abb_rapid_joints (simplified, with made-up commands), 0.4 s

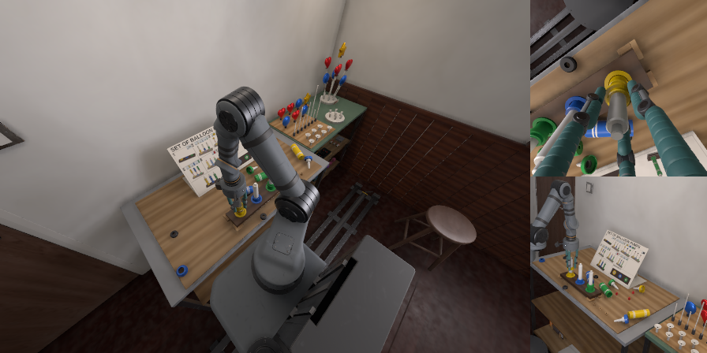R joints 66 -78 32 135 -6 15 0, 385 -92 107, 0 -1 -100, -18 98 -1, 42. Torso joints 809. Base. Camera -5 115 847, 45 -44 -78, -70 -71 0
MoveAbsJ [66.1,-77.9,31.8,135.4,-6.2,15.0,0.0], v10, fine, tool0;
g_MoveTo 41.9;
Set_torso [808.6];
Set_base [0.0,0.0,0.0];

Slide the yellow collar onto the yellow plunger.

MoveAbsJ [66.8,-78.6,37.2,134.9,-6.0,9.4,2.7], v80, fine, tool0;
g_MoveTo 57.1;
Set_base [0.0,0.1,0.0];
